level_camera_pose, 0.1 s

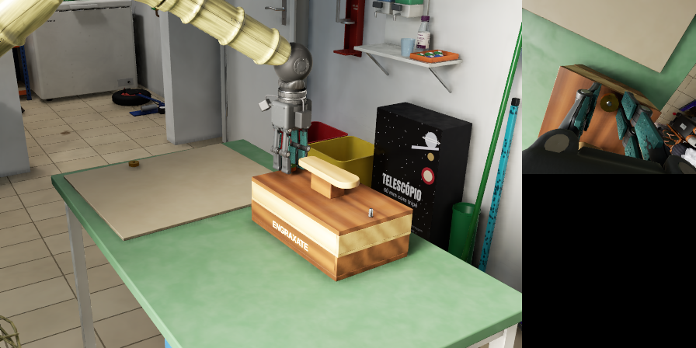R 68 499 1318, -1 100 -1, 76 1 65, 38. Camera 633, 0 37 93, 100 0 0
R517625580499600499576501565038

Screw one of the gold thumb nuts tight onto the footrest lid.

R517625580499600499541501591038
